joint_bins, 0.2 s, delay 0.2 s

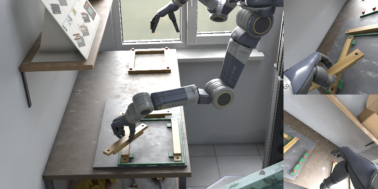R joints 64 54 -68 126 42 -98 37, 432 -231 339, 0 0 -100, 100 0 0, 96, tips 15 -12 123, 21 106 124, 4 106 125, -13 107 122, -28 104 102. L joints 22 28 2 63 32 -71 -62, 557 302 85, 0 0 -100, -84 55 0, 24, tips 15 -26 124, 23 -66 126, 6 -66 126, -10 -42 56, -22 -42 51. Torso joints 725. Base. Camera 285 1625 1049, 13 -86 -50, -99 -12 -5

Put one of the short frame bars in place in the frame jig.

128 128 128 128 128 128 128 255 128 128 128 128 128 128 128 128 128 128 128 128 128 128 128 138 132 126 123 134 107 97 26 128 128 128 128 128 128 128 128 128 128 128 128 128 128 128 128 128 128 128
